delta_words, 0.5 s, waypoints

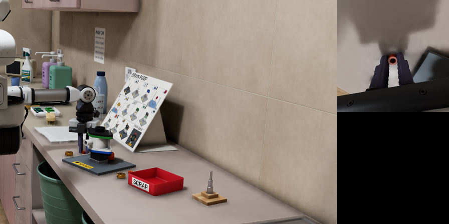R -300 508 1874, 1 100 1, 99 -1 -15, 16. Base. Camera 1434, 1 18 98, 100 -6 0

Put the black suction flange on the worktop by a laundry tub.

R down 1 tipaway 0 open 16
